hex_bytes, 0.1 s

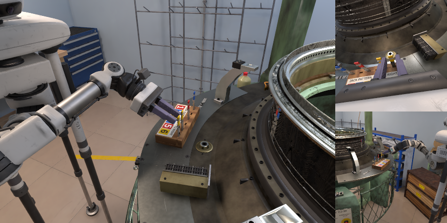R 4 364 547, 81 48 -33, -37 -1 -93, 24. Base. Camera 1575, -2 53 84, 100 4 0

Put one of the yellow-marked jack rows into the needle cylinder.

800800800800800800C73800800800
